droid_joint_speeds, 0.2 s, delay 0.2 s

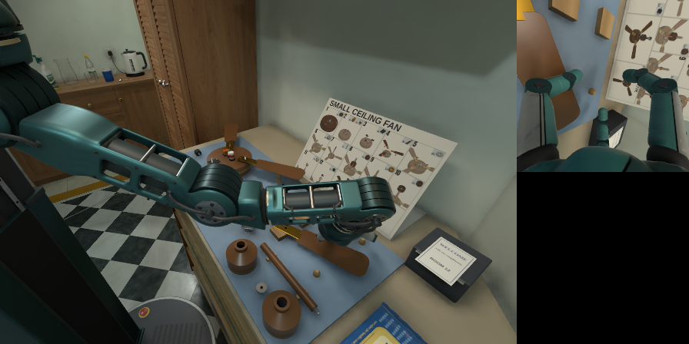R joints 8 56 43 22 -112 -31, 678 49 85, 41 60 -68, 80 12 59, 79, tips 0 -43 153, 37 21 153, -50 29 153. Torso joints 662. Base. Camera 441 -378 566, 3 81 -58, 100 -6 -2

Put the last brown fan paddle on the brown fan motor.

[-0.05, 0.12, -0.20, 0.47, 0.00, 1.64, 0.47, 0.000, 0.000, 0.000, 0.000, 0.000, 0.000, 0.000, 0.000, 0.000, 0.000, 0.000, 0.000, 0.00]
